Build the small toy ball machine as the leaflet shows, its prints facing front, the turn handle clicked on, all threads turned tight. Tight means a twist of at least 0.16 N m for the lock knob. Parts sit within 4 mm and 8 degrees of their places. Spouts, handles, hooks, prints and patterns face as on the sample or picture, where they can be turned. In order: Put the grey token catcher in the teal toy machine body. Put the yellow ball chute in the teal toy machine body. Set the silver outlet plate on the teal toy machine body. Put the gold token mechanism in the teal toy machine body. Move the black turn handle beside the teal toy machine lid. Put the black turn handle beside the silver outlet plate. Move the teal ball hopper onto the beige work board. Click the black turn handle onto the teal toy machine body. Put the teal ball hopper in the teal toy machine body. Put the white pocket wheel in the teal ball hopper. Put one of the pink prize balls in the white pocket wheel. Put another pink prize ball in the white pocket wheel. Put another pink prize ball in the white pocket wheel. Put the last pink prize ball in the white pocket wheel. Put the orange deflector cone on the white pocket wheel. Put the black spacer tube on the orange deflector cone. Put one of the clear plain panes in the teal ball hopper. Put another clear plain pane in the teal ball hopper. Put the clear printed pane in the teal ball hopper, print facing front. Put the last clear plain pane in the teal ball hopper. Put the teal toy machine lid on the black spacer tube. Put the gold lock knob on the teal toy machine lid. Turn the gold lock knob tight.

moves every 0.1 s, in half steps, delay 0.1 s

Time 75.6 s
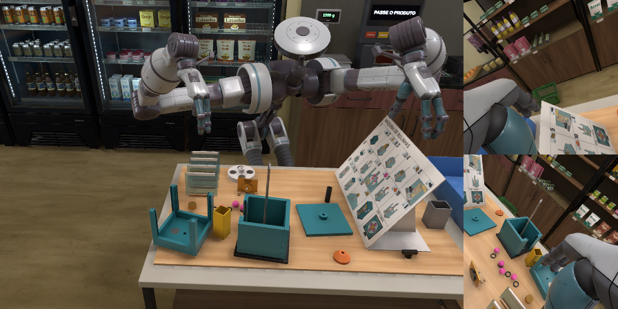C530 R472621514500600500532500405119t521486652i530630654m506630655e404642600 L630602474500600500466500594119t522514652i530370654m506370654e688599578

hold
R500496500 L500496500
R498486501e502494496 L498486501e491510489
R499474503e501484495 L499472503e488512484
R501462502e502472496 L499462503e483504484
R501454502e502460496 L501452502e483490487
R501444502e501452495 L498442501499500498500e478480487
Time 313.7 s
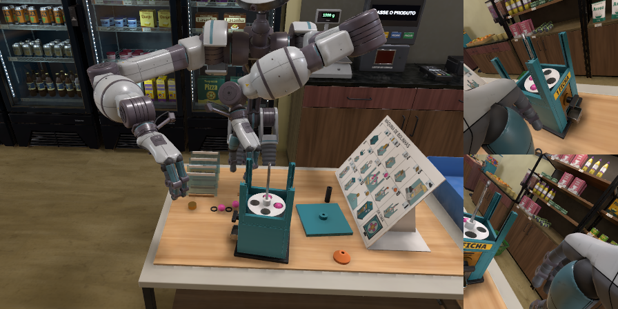C530 R461641440517595474552469421020t522538653i534578654m509579654e377604570 L505656485485597483429502570025t521474653i522411655m508446593e597557520

L479590520500484504500e473608474
L490570506499492503500e489582486
L496554505e504576491
L499532503e504552495
Le506518499
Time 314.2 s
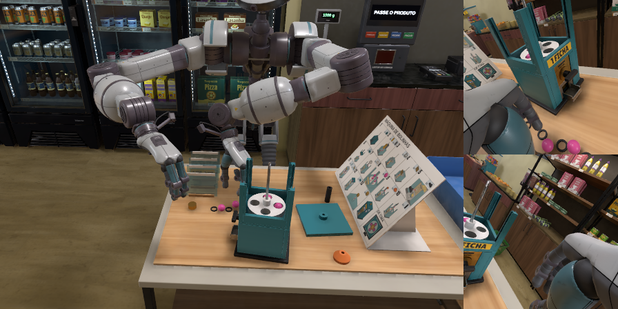C530 R461641440517595474552469421020t522538653i534578654m509579654e377605570 L503673487485597482424500565025t521474653i522411655m508446593e594579515

hold
hold
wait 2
L513512490
L521528480
L520544483e519544500
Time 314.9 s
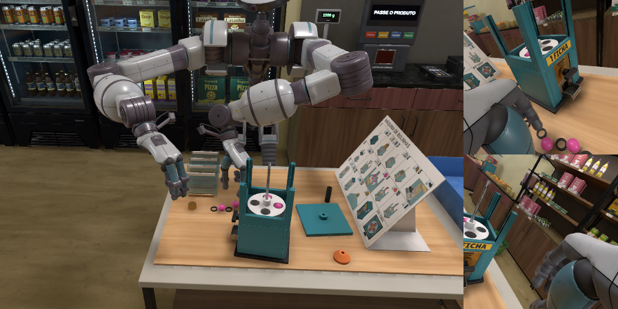C530 R461641440517595474552469421020t522538653i534578654m509579654e377604570 L503674487485597481424500565025t521474653i522411655m508446593e595580516

L511552491e519564500
L505546497e510556501
L501530497
L500514500
hold
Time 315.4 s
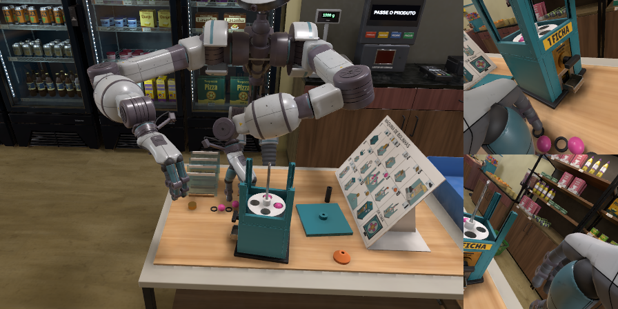C530 R462641439517595474552469421020t522538653i534578654m509579654e377604570 L506685484485597482424500565025t521474653i522411655m508446593e598591516

hold
hold
Lt500497500i500501500
Lt500493500i501504500
hold
Lt500495500i501505500
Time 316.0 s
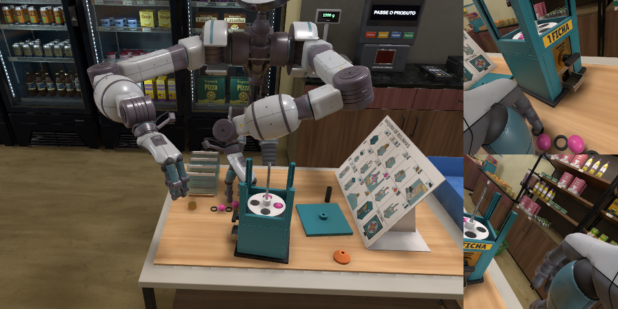C530 R462641439517595474552469421020t522538653i534578654m509579654e377604570 L506685484485597482424500565022t522471653i522412655m508446593e598591516

Lt500496500i500504500
Lt500496500i500504500
Lt500496500i500504500
Lt499495500i500504500
Lt499495500i500505500
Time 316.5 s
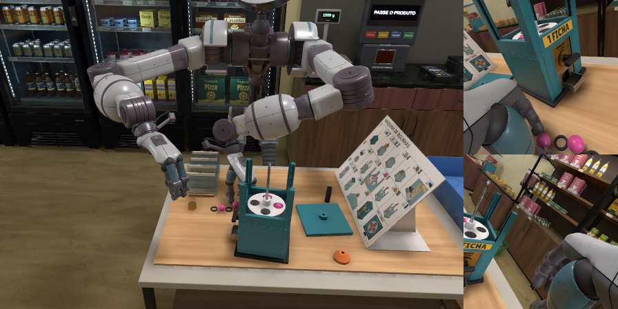C530 R462641439517595474552469421020t522538653i534578654m509579654e377604570 L506685484485597482424500565011t522463653i523418655m508446593e598591516

Lt499500500i500502500
Lt501497499i501504499
Lt501494498i501507498m500500497
Lt501490497i501509497m500501496
hold
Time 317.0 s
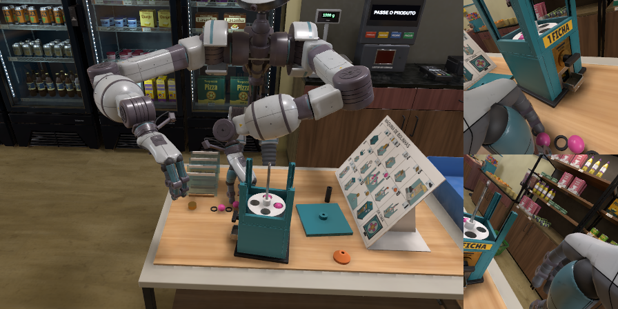C530 R462641439517595474552469421020t522538653i534578654m509579654e377604570 L506685484485597481424500565008t521461653i523420655m508446591e598591516

Lt501491498i501509498m500500496
Lm500500496
Lm500500496
Lm500500496
hold
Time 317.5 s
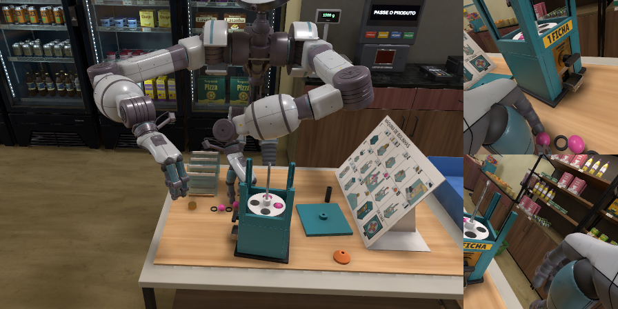C530 R461641440517595474552469421020t522538653i534578654m509579654e377604570 L506685484485597481424500565007t521460653i523420655m508446586e598591516

L499498498m500500496
L499486498
L499470498502502499500m500499497
L500448500502504496500e507464500
R500500500 L500430500506506494500e505450501
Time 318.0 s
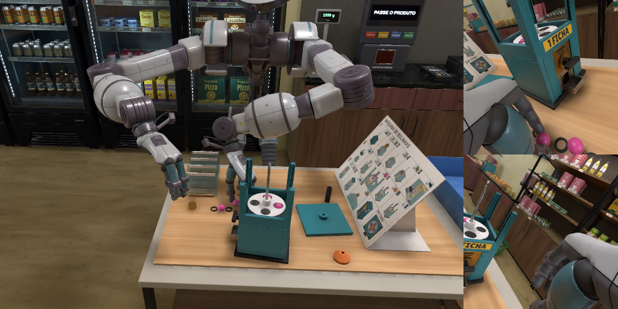C530 R461641439517595474552469421020t522538653i534578654m509579654e377604570 L506682484485597482424500565007t521460653i523420655m509446580e599590516

L499412498508508493500m500499499e507438503
L498400497509510492500e506430506
L498394497508510490500e507432508
L497390495508510490500e503430510
L498394492509510492500e502436511
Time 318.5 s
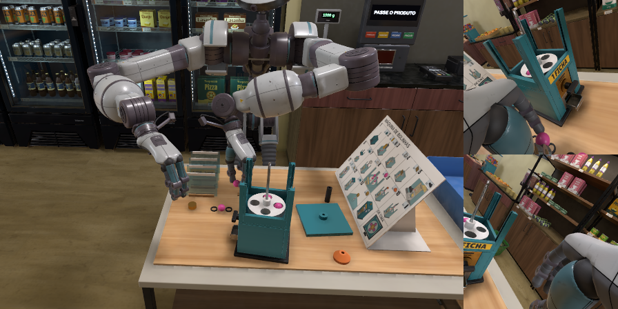C530 R461641439517595474552469421020t522538653i534578654m509579654e377604570 L506657484491599489430501571008t521460653i523420655m509444579e601571517

L497394488509508492500e500436512
L496394482508508490500e496438512
L494396475508510490500e489440513
L494400464508510490500
L496412451508510490500e482438516
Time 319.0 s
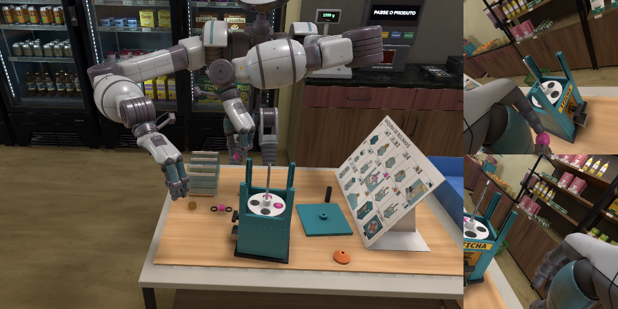C530 R461641439517595474552469421020t522538653i534578654m509579654e377605570 L505632481497600497435501576008t521460653i523420655m509444579e600558520

L496438428507510489500e473438517
L495462407505510490500e463462508
L499494398505510490500e463498497
L507520395506510491500e468522489
L522540405504510491500e486544485
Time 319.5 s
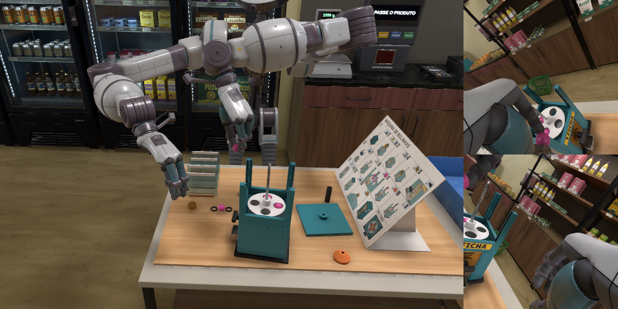C530 R461641440517595474552469421020t522538653i534578654m509579654e377604570 L505618459507600505443500582008t521460653i523420655m509444579e591549521

L537556422504510491500
L548572448504508491500
L549574468502508492500
L538578486502508492500
L522574494503508493500e508532493
